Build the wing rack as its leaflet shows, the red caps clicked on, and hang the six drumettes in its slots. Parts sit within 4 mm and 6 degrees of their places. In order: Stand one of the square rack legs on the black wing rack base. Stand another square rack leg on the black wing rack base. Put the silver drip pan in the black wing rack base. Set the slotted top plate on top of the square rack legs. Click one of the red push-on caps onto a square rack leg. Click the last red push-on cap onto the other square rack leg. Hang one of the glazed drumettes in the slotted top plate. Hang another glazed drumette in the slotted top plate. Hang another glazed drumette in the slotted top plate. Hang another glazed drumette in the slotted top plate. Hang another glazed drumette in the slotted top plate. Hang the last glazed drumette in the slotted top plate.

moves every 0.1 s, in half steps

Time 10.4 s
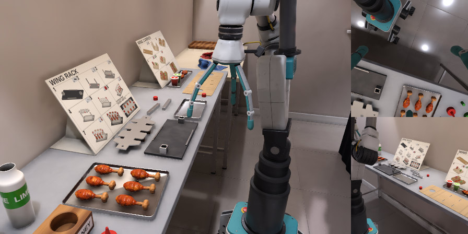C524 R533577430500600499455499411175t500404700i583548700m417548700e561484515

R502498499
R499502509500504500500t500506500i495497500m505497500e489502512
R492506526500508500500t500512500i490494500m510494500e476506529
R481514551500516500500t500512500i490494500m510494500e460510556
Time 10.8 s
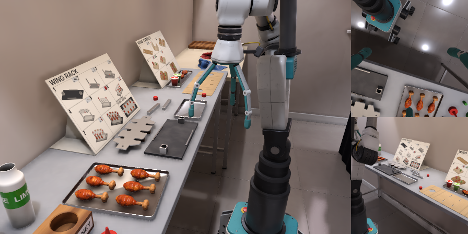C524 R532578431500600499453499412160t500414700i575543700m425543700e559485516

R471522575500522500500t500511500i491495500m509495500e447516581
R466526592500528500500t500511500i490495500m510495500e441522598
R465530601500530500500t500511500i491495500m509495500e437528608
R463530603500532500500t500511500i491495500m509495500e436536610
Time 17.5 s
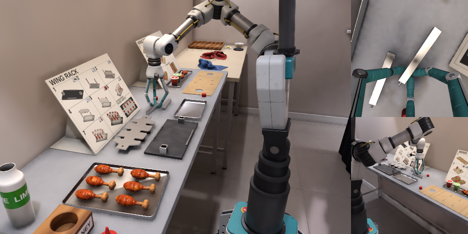C524 R477630570500600500407500538012t500483699i507507698m492506698e552519605

R496450489
R494432483i498489498m503491498
R491422473e505472484
R488424466t500514495i498489497m501491498e499472477
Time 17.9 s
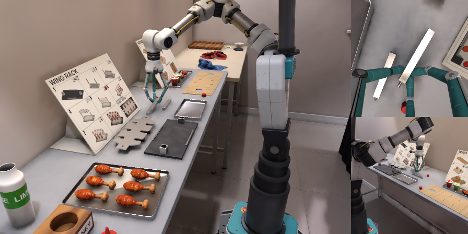C524 R476622568500600500407500538012t500482700i508506699m493506698e554515604

R485426455e490474470
R483432449i491494495m508494496e487478468
R483436449e485482469
R483436455e488482472
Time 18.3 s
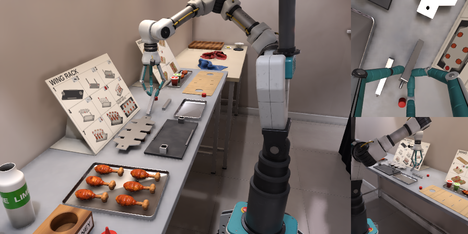C524 R473611561500600500407500538010t500483699i506507697m496507697e552511599

R489434468i494491497m505491498e495482479
R493434479
R498450488
hold
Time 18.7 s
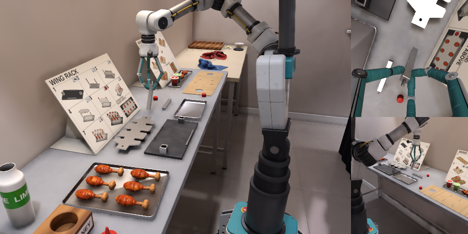C524 R472602557500600500407500538010t500483699i506507698m496507697e552507596

R501488496
hold
Rt500513497i495490497m504490497
hold
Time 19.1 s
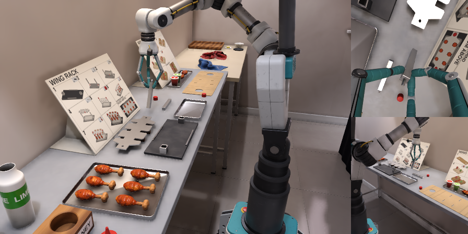C524 R471601557500600500407500538010t500483699i506506698m496507697e552507596

R501490497t500518494i488486493m510486493
R501480496t500522492i486485491m513485492
R505472477502510499500i486485491
R510468444505526496500
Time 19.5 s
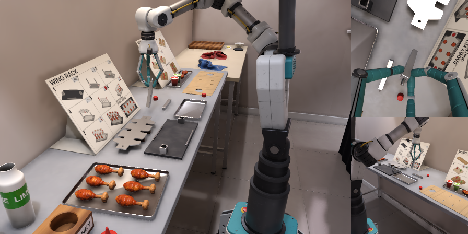C524 R471599556500600500408500538008t500482700i505505697m496506697e553507595

R516472406508542493500m512484492e476462424
R521476377510554492500e468456399
R523482361511560490500e463460386
R523486357509564489500e463468384
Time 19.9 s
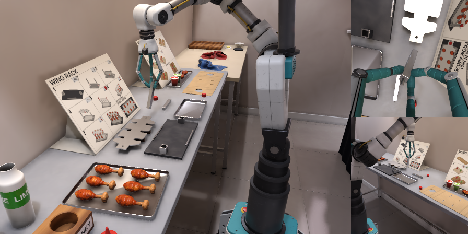C524 R474595541505600504420501560008t500482700i505505697m496505697e549500581

R523490357508564487500
R524494359506564485500e455500399
R524496359505564484500i487484492m511484492e451520417
R524496359503566484500e443540439
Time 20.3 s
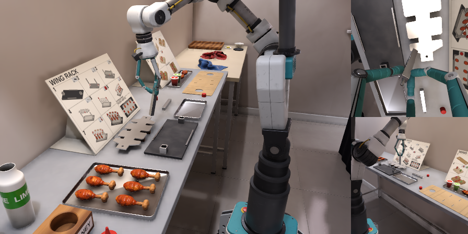C524 R478594518514599505446503584008t500482700i505505697m496505696e542498564

R524498361503566484500e438556454
R524498361503566484500e435566459
R524498361503564484500e438572460
R524498361503566484500i488484493m510483493e449556443
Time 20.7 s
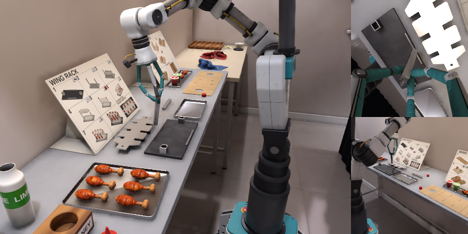C524 R483594496524597500479505598008t500482700i505505697m497505696e533507556

R524498361503566484500e465538427
R524498361503566484500e479520414
R524498371503560484500e484520423
R520498392502550487500e483526443
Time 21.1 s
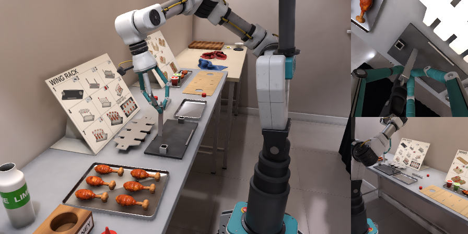C524 R487594474531595493515503599008t500482700i505505698m496505696e528511544

R515498425501536491500e483526468
R509498459t500523492i489485493
hold
Rm509483494
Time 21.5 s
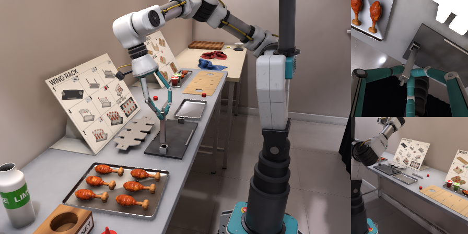C524 R488594464533594489530501595008t500482700i505505697m496505696e526514540

hold
R502496499
hold
Ri490484493m508483493
hold
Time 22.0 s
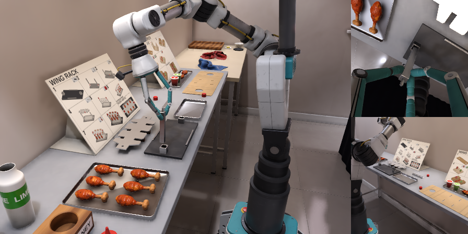C524 R488594464533594488530501595008t500482700i505505698m496505697e526514540

R503498501
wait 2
R503496501
Rt500523491i491484493
hold
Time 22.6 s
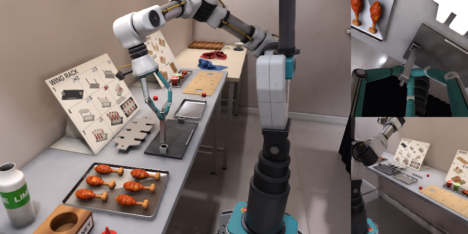C524 R488594465533594488530501595008t500482700i506505697m496505697e526514540

R502498499i491484494m507482494
R503508501497502497500
R503518503492502494500
R503524503
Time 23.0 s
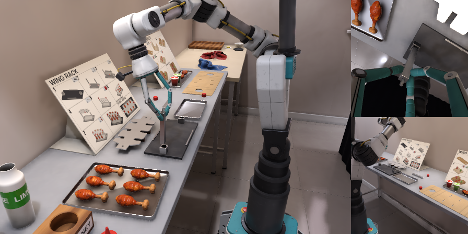C524 R489595465534593487531502595008t500481699i506504698m496504697e526515541

R503524503
R502520499i492485494m506483494
R502518499
R502512499
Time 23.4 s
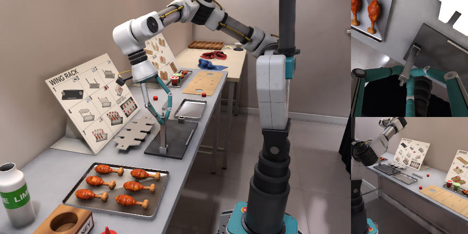C524 R489599465535592485531504595008t500481699i505504697m496504697e524517543

hold
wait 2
Ri493484494
hold
R502504499
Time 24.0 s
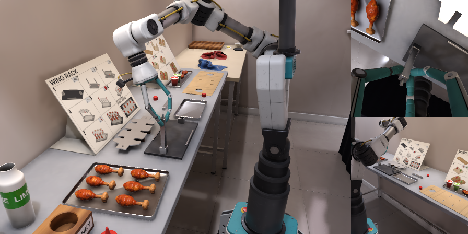C524 R489601465536592485531504595008t500481699i506504698m496504697e524518543

R502518499
R502526499t500512496i496492497m504492497
R502522499t500501500i500500501m500500501
Rt500499500i501501500m499500500
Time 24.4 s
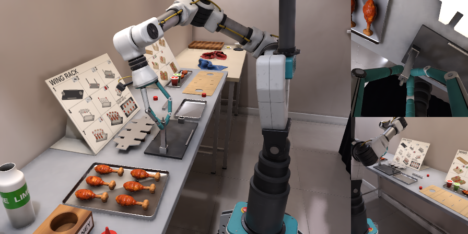C524 R489604465536592485531504595010t500480700i506505698m496505697e523519543

Rt500499500i501501500m498501500
Rt500498499i502500499m498500499
Rt500498500i502501500m497501500
Rt500492500i513506501m487506502
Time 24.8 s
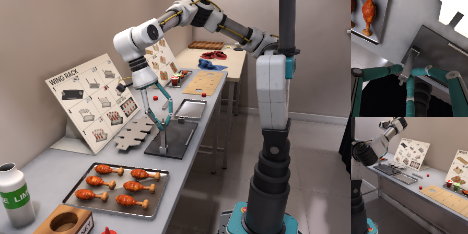C524 R489604465535592485531504595016t500477700i509506698m493506697e523520543

Rt500492500i514507501m485507502
Rt500496500m487506502
Rt500501500i505503501
Rt500503500m497501501
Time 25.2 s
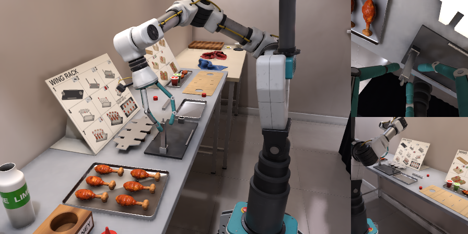C524 R489604465535592485531504595040t500472700i522513699m478513699e523520543

R502488499
R502470499m499500500
R501446502t500501500i499499500m501499500
R503422508500496500500t500508498i490494497m510494497e516472497
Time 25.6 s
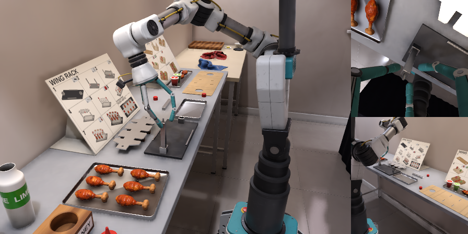C524 R489600465535592485531504595039t500474699i522513700m478513700e524518543

R503422539501484504500t500502500i498499500m502499500
R504444587503464508500t500507499i491495498m509495498
R507480633500448513500t500498501i504502501m496502501
R508512660498438513500e519496618
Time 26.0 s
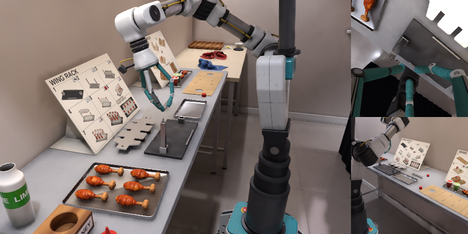C524 R489592479533594491513505599028t500478699i517510698m483510698e527514549

R509532670494434515500
R510540672495432516500
R510544672493432517500
R510546672493432515500e545530645
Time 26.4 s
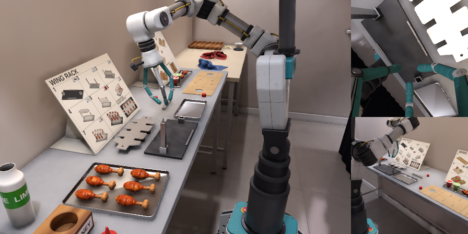C524 R490598507527596499476508597034t500476699i521512699m480512699e531515572

R510548672493432515500e552534641
R509548670493432515500e562540639
R509546670493432517500e570546637
R509546670493432517500e579552634
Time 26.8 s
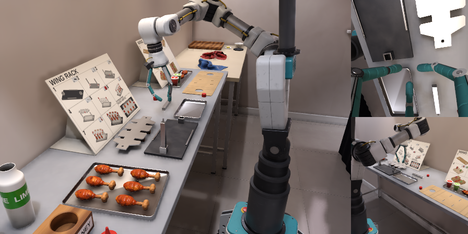C524 R490606535517598502442509581034t500476699i521512699m480512699e541521594

R509548670493432515500e588558628
R509548670493432515500e597566623
R509548670493432515500e602566613
R509548670493432517500e610566606
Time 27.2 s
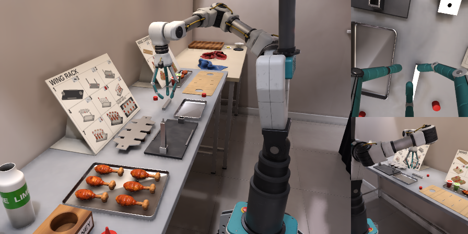C524 R491614562508600502416506554034t500476699i521512699m480512699e555530614

R509542656494438515500
R508536630496448512500
R504524594497462510500
R503512552
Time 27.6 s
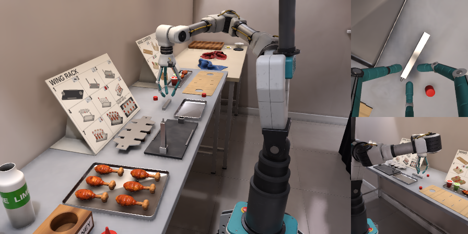C524 R491620583501600500404501529034t500476699i521512699m480512699e570539626

hold
hold
hold
hold
hold
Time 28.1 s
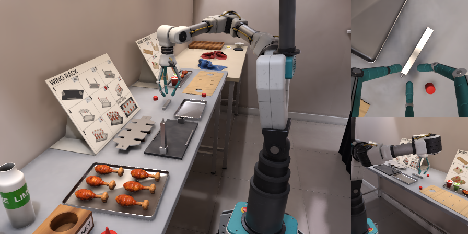C524 R491621584500600500404500526034t500476699i521512699m480512699e572540627

hold
R501498496
hold
R498498494
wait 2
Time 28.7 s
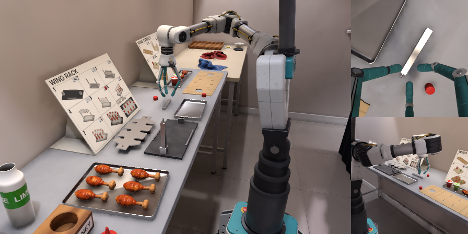C524 R491621584500600500404500526034t500476699i521512699m480512699e572540627

R501498497
hold
R501502497
R501524497
R502546499
R504556499
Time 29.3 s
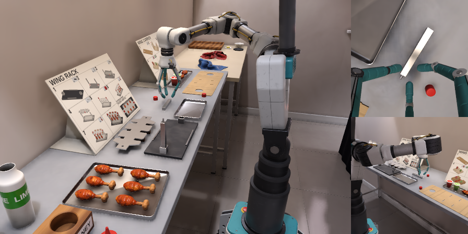C524 R491624584500600500404500526034t500476699i521512699m480512699e571541628

R502548499t500503500i498499500m502499500e497520503
R501530497t500505500i497498500m503498500
R501516497t500505500i497498500m503498500
Rt500505500i497498500m503498500
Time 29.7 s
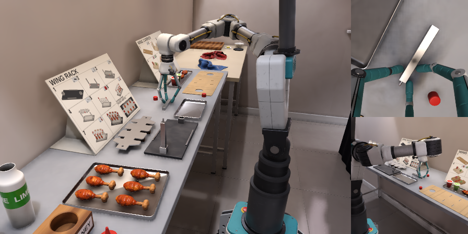C524 R491630584500600500404500526027t500481699i518510699m482510699e571544628

Rt500501500i497498500m503498500
Rt500499500i497498501m503498501
Rt500499500i497498500m504498500
Ri496498500m504498500
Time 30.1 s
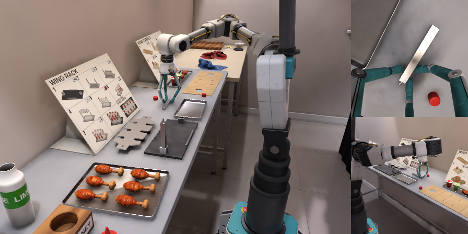C524 R491630584500600500404500526022t500480700i515508700m486508699e571544628

Ri495498500m505498500
Ri496498500m504498500
Ri496497500m500499500
Ri495497500m499500500
hold
Ri495497500
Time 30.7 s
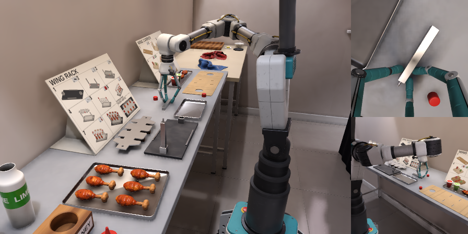C524 R491630584500600500404500526018t500480700i509506700m488507700e571544628

Ri495496500
Ri495496500
Ri495496500
Rt500503499i496497498m503498499
Rt500508498i492494496m508495497
Rt500512496i487491493m513493495
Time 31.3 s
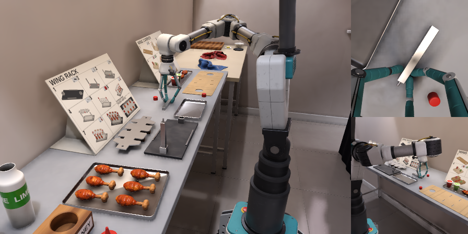C524 R491630584500600500404500526011t500480700i504505699m492505698e571544628

R501500497t500513496i487490494m512493495
Rm508493496
Ri490489495
hold
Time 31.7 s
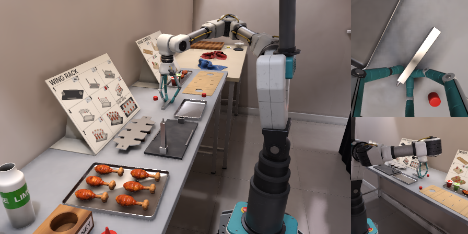C524 R491630584500600500404500526009t500481699i503505699m493505698e571544628

R501494497
R501482496
R499464492
R497442486i491488495
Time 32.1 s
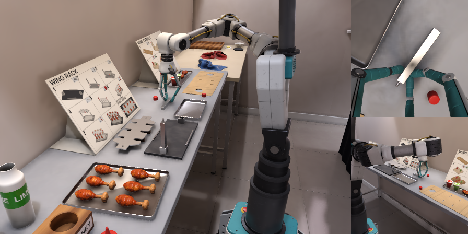C524 R491628584500600500404500526009t500481699i503505699m493505698e571543628

R496428476
R493422468
R490424459
R488428451i492487494m507493497e475464477
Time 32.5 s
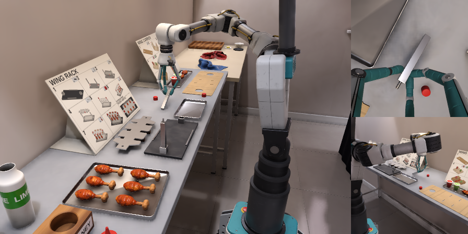C524 R490617579500600500404500526009t500481699i502505699m493505697e570538626

R487434449e475462475
R489436449
R492436458m506494498
R494432470
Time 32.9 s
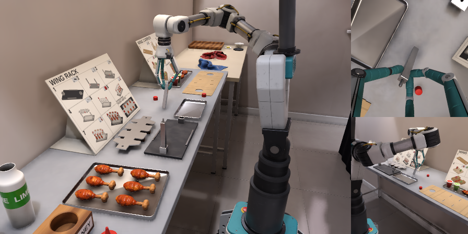C524 R488607572500600500404500526009t500480699i502504699m493504698e566532622

R495440480
R499456490
Ri493487495m509494496
hold
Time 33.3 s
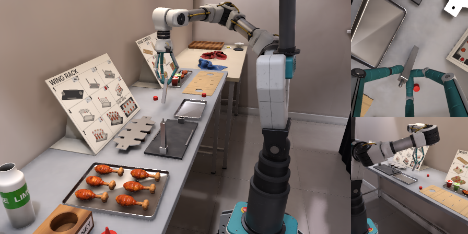C524 R488601571500600500404500526009t500480699i503504699m494504698e565529620

hold
hold
R501486496t500516495i490485493m511493495
R504476488502500499500t500521493i484481490m517489492
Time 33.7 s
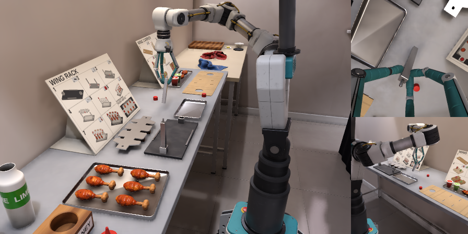C524 R488600571500600500404500526008t500480699i503504699m495504697e565529620

R512468456509500497500i483481489m518489492
R526470415519498494500m518489491e457452449
R534476376528498490500e429436416
R541482355534498488500
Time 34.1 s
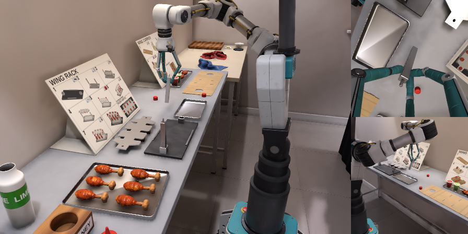C524 R491596559503599510403501526007t500480699i503504699m495504697e560523614

R545488347538500487500i479486488
R546492345538500487500
R547494347538500487500
R546496349536500488500
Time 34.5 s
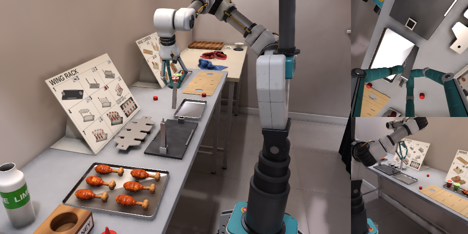C524 R499595536510595531403502526008t500481699i503504699m495504697e544512592

R540498370530500490500e436468351
R532502396523500492500e454480376
R521502438515500495500
R512500468
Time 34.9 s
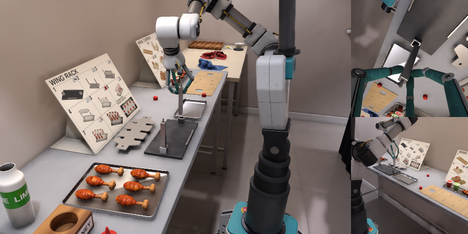C524 R504595521514589543403503526008t500481699i503504699m495504697e536508570

R505498490
hold
hold
hold
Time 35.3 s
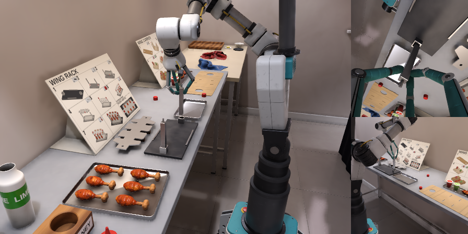C524 R504595521514589543403503526008t500481699i503504699m495504697e535508568

R501508496504502499500
R501518496508502497500
R502524495
R501522496
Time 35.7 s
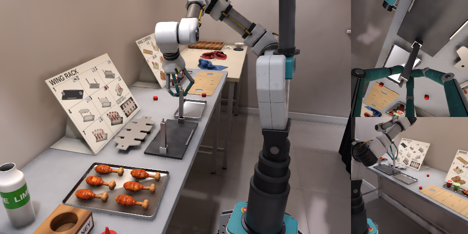C524 R504598521516588546404503527008t500481699i503504699m495504697e534509566

R502520495
R501516497503500501500
R501512497
hold
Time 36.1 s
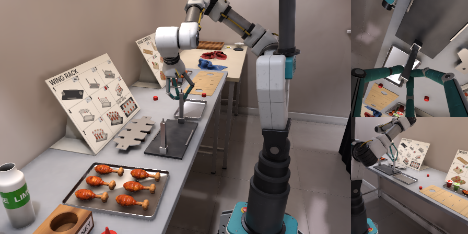C524 R504601521515587547404502527008t500481699i503504699m495504697e533510565

R501500497500500500500
hold
hold
R501510496
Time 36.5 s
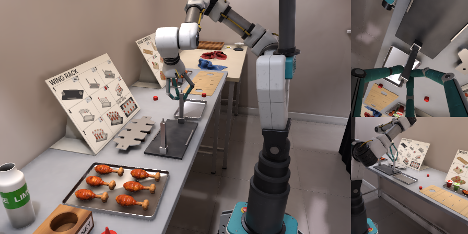C524 R504601521515587546404503527008t500481699i503504699m495504697e532510566

R501524496t500515495i484489492m513491494
R501526497t500505498i495496497m505497498
R501518497t500499500i501500500m499500500
Rt500499500i501500500m499500500
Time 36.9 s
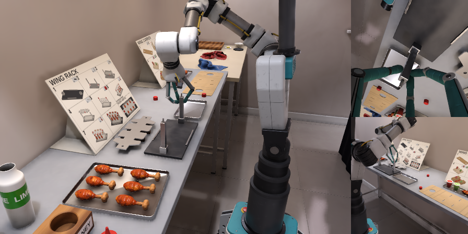C524 R504605521515587546404503527011t500479699i504505699m494505698e531512565

Rt500499500i501501500m498501500
Rt500498500i502501500m498501500
Rt500495500i506503500m494503500
Rt500489500i517508500m486507501
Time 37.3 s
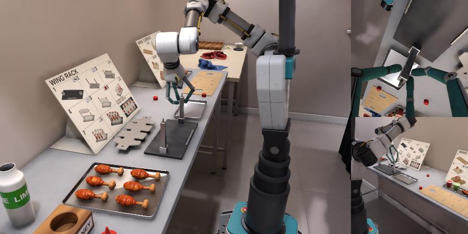C524 R504605521515587546404503527021t500474699i509508699m489508698e531512565

Rt500485500i521510500m482509501
Rt500484500i521510500m481510501
Rt500484500i518509500m482510501
Rt500483500i516509500m483509501
